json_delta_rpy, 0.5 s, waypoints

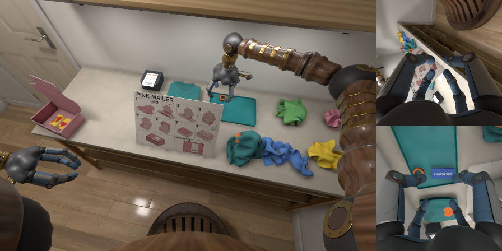R 755 -181 979, 0 0 -100, -39 92 0, 91, tips 0 -55 179, 55 0 179, 0 55 179, -55 0 179. L 304 439 1035, 3 -74 -67, -72 45 -53, 39, tips 0 29 179, 29 0 179, 0 -29 179, -29 0 179. Base. Head 0 58. Camera 104 2 1679, 53 0 -85, 0 -100 0

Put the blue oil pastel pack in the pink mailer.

{"right": {"position": {"x": -16.6, "y": 2.3, "z": -100.9}, "thumb": {"thumb_x": 0.0, "thumb_y": 0.6, "thumb_z": 0.1}, "index": {"index_x": 0.1, "index_y": -0.2, "index_z": -0.4}, "middle": {"middle_x": 0.1, "middle_y": -0.3, "middle_z": -0.1}, "ring": {"ring_x": -0.6, "ring_y": 0.1, "ring_z": -0.4}}, "left": {"position": {"x": 0.3, "y": 0.9, "z": -0.5}, "thumb": {"thumb_x": 0.0, "thumb_y": 0.3, "thumb_z": 0.0}, "index": {"index_x": 0.5, "index_y": 0.2, "index_z": 0.0}, "middle": {"middle_x": 0.0, "middle_y": -0.5, "middle_z": 0.0}, "ring": {"ring_x": 0.1, "ring_y": -0.1, "ring_z": 0.0}}, "base": {"forward": -0.1, "left": -0.3, "turn_left": 0.0}}
